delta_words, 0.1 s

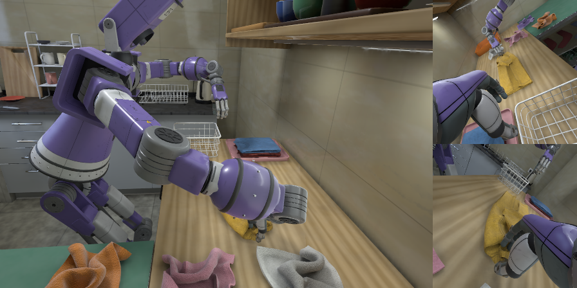R 132 499 565, -2 99 12, -19 -12 97, 34, tips 15 22 125, 21 71 126, 4 72 125, -13 72 122. L 14 324 1145, 0 100 0, -29 0 96, 57, tips 15 -11 125, 21 -82 125, 4 -83 125, -12 -83 122. Base. Camera 528, 1 38 92, 100 -4 0

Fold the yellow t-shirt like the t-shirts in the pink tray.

R up 5 near 1 tipnear 2 cw 1 close 1t500500500i501499500m500500500r500500500 L right 0 open 1t500500500i500500500m500500500r500500499
